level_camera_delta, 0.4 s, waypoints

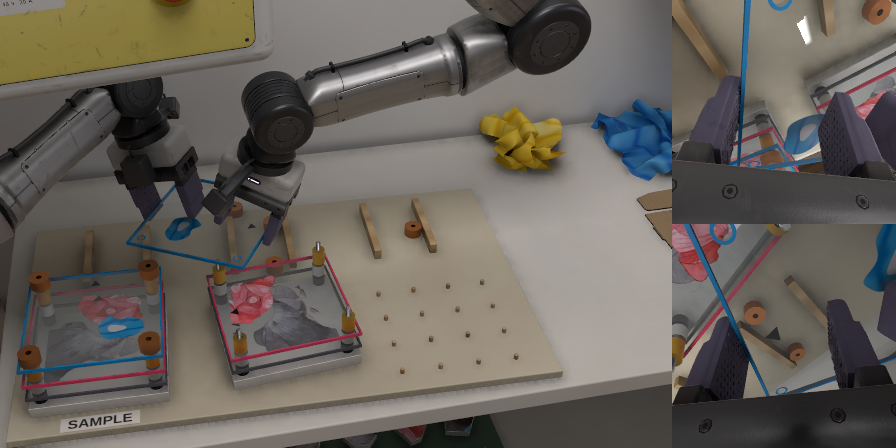R -114 704 953, -26 96 9, -91 -27 30, 57. L -216 704 986, 26 96 -9, 92 -27 -30, 57. Base. Camera 1628, 0 60 80, 100 0 0

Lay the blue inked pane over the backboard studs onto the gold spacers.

R459495447500537501499 L479495474500537499499 B500500500
